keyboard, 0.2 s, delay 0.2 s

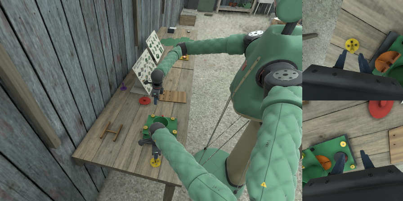R 50 768 881, 0 100 0, 25 0 97, 46. L 40 843 500, 0 100 0, 2 0 100, 36. Base. Camera 944, 1 66 75, 100 -2 0

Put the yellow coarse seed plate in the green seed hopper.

R> a20 f16 w40
